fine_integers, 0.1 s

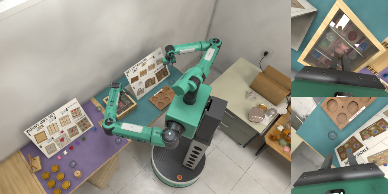R 357 -439 181, 0 1 -100, 79 61 0, 45. L 623 -6 74, 0 0 -100, -10 99 0, 13. Base. Camera -29 740 1630, 25 -48 -84, -90 -44 -2
35727,-43863,18123,-13862,-28114,-123,4490,62299,-640,7413,1642,-31336,-70,1333,0,0,0

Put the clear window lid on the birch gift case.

35719,-43863,18123,-13863,-28120,-114,4445,62274,-662,6917,1642,-31344,-72,7,3,2,2
